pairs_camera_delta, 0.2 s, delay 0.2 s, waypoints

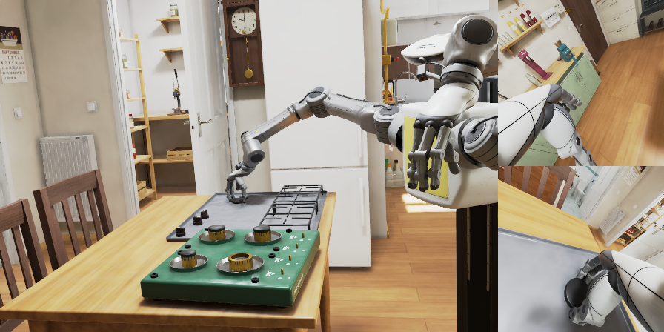R -49 138 2155, 8 98 18, -68 -8 73, 52, tips 13 16 134, 26 84 135, 7 84 135, -11 43 68. L 306 12 844, 8 98 18, 69 -19 70, 104, tips 9 10 133, 25 -112 135, 6 -113 135, -11 -113 131. Base. Camera 539, -8 -98 -18

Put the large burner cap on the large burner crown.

R: position x=-1 y=-12 z=-2 grip=-14 thumb thumb_x=+2 thumb_y=+29 thumb_z=-6 index index_x=-1 index_y=-16 index_z=-2 middle middle_x=+0 middle_y=-17 middle_z=-4 ring ring_x=+0 ring_y=+1 ring_z=-5 | L: position x=+0 y=+1 z=-1 | base forward=+0 left=+0 turn_left=+0.0
